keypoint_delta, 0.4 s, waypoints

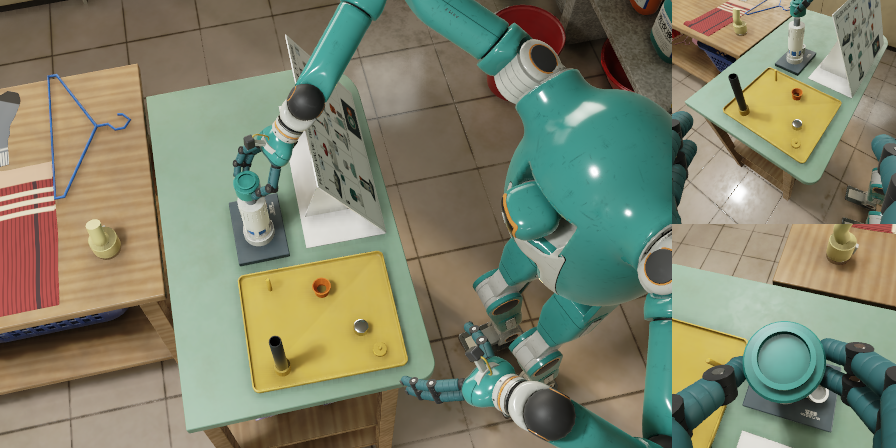R -230 1425 873, -56 77 -31, -49 -1 87, 48, tips 0 -33 145, 12 33 146, -12 32 146. L 134 1275 433, -57 59 57, 73 4 69, 126, tips 0 75 145, 12 -74 147, -12 -74 147. Base. Camera 1660, -3 88 48, 100 3 0

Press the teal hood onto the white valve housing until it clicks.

R500501499493501512507501487t500515496i500487498m500487497 L500500500500500500500501500 B500500500
